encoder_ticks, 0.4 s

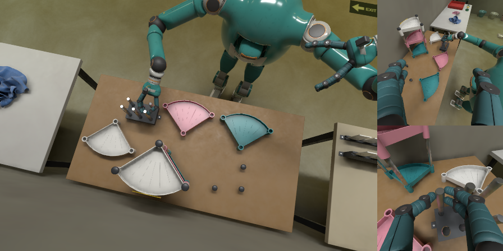R joints 40 59 -10 110 -145 63 -55, 632 -343 183, 84 3 -54, 5 -100 1, 14, tips 0 -16 146, 12 16 147, -12 14 147. L joints 95 79 4 107 -58 99 -75, 347 206 578, 41 -70 -58, -87 -50 -1, 126, tips 0 75 145, 12 -74 147, -12 -74 147. Torso joints 443. Base. Camera 817 -18 1208, -19 -10 -98, -41 91 -1
2507,2723,1937,3303,398,2761,1419,14,0,-16,146,12,16,147,-12,14,147,3124,2947,2098,3270,1384,3178,1193,126,0,75,145,12,-74,147,-12,-74,147,443,0,0,2048

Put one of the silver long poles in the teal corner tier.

2516,2729,1940,3307,408,2772,1420,0,0,1,138,12,2,142,-12,2,142,3124,2948,2098,3270,1384,3178,1193,126,0,75,145,12,-74,147,-12,-74,147,443,0,0,2048
